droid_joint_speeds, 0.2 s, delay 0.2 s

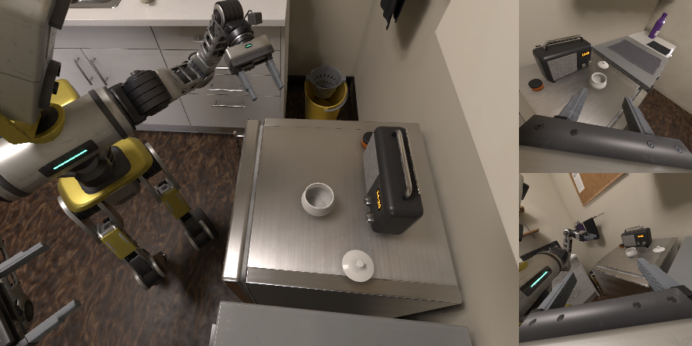R joints 32 22 7 122 -68 88 -18, 346 -105 275, -4 100 -7, 99 3 -14, 110. L joints 135 139 -76 131 -69 86 -11, 232 452 255, 87 -16 -47, -17 -98 2, 64. Torso joints 361. Camera 653 125 748, -43 28 -86, 63 77 -6

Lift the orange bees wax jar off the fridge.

[-0.02, 0.00, 0.00, 0.00, -0.01, 0.00, -0.02, 0.00, 0.11, -0.03, -0.63, -0.53, -0.40, -0.42, -0.46, 0.42, 0.007]
